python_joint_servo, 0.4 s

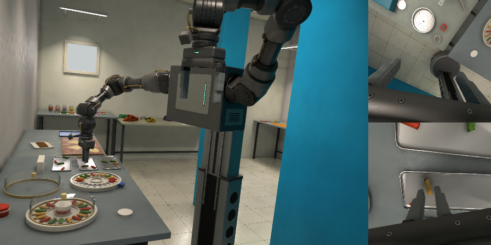R joints 74 77 -112 93 -52 -5 -73, 359 -581 44, 0 1 -100, -2 -100 -1, 20. L joints 148 39 -139 97 -81 40 132, 488 403 486, 0 0 -100, 0 -100 0, 110. Torso joints 851. Base. Camera 1010 930 509, -67 -74 -13, -75 66 9
right.servo_j([1.295, 1.338, -1.963, 1.627, -0.908, -0.093, -1.280])
right.gripper.move(0.020)
left.servo_j([2.579, 0.688, -2.419, 1.692, -1.409, 0.699, 2.304])
left.gripper.move(0.110)
torso.move(0.851)
base.move(0.000, 0.000, 0.000)

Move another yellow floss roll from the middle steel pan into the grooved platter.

right.servo_j([1.234, 1.293, -1.976, 1.586, -0.845, -0.104, -1.291])
left.servo_j([2.580, 0.688, -2.418, 1.693, -1.409, 0.699, 2.305])
